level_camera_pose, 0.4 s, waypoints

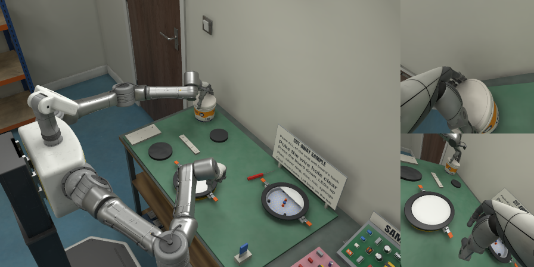R 57 1216 1059, 0 100 1, 44 -1 90, 17, tips 16 28 122, 17 74 123, 7 47 80, -11 44 71. L 31 1273 1712, 6 100 1, -44 4 -90, 104, tips 8 17 130, 26 -120 132, 7 -122 132, -11 -118 130. Base. Camera 1402, 0 66 75, 100 0 0
R514804515500600501544499590017t500500500i500500500m500500500r500500500 L508818678506600501456504410104t500500500i500500500m500500500r500500500 B500500500

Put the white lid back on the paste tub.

R514804515500600500545500589017t500500499m500500499 L507823677505600501456503410104t500473504i499523506m499517503r500507502
